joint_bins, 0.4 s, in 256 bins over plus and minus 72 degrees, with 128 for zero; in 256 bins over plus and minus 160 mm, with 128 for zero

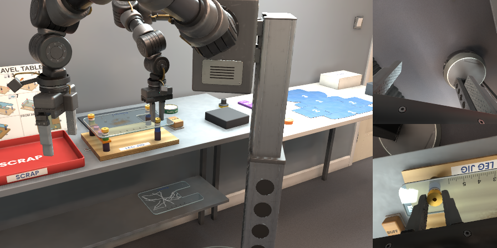R joints 94 -3 -116 133 -68 -15 -90, 293 -65 960, 0 -1 -100, 74 67 0, 25. L joints -31 120 17 118 -63 14 134, 395 494 1102, 0 0 -100, 0 -100 0, 110. Torso joints 840. Base. Camera -4 1234 1453, 13 -92 -36, -99 -15 2

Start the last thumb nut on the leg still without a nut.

128 128 128 128 129 128 216 39 128 128 128 128 128 128 128 255 128 128 128 128
